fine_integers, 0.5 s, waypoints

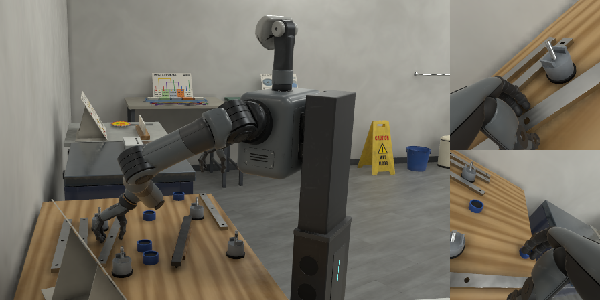R 499 -329 165, 0 0 -100, 95 31 0, 69, tips 16 4 124, 27 89 125, 6 89 125, -16 89 121. L 585 190 20, 3 -5 -100, -82 -57 0, 42, tips 17 -17 123, 26 -75 125, 6 -76 124, -15 -76 121. Base. Camera -601 1421 712, 50 -84 -22, -86 -52 3
49941,-32875,16458,18479,25401,-63,6869,1645,401,12359,2742,8893,12451,560,8945,12499,-1635,8876,12076,58532,18978,2020,27523,-14448,864,4210,1696,-1696,12338,2614,-7549,12466,560,-7562,12446,-1521,-7639,12143,0,0,0

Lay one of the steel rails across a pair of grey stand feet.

49932,-32874,16455,18483,25400,-62,6874,1652,410,12361,2756,8812,12529,560,8963,12500,-1628,8895,12076,58549,18972,1706,27530,-14452,906,1103,1901,-4228,11741,2484,-5937,12163,560,-6584,12242,-1399,-6795,12144,-3,0,1
